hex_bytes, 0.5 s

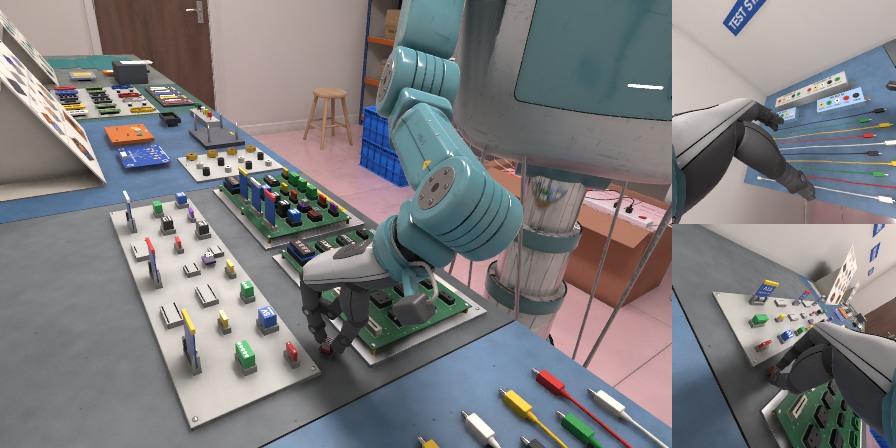R 11 340 373, -4 100 3, -84 -5 54, 1, tips 15 35 125, 16 57 126, 6 44 74. L 304 49 205, 0 100 0, 40 0 92, 96, tips 15 12 123, 21 -106 124, 4 -106 125. Base. Camera 356, 3 47 88, 100 -5 0

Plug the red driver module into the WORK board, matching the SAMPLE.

7FD80D7A1800800800FF080C8677DE81579C7DE8068017C0800800800800800800000800800800800800800800800800800800800
